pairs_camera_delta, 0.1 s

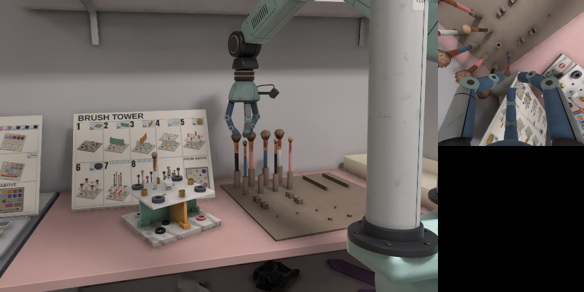R 75 -44 998, 1 98 20, -77 13 -62, 27, tips 0 -22 146, 18 11 146, -18 11 146. Base. Camera 369, -2 -98 -20

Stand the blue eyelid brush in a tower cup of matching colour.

position x=+7 y=+4 z=+6 rotation rx=+0.1 ry=+0.3 rz=-0.2 thumb thumb_x=+0 thumb_y=+0 thumb_z=+0 index index_x=+0 index_y=+0 index_z=+0 middle middle_x=-1 middle_y=+0 middle_z=+0 | base forward=+0 left=+0 turn_left=+0.0
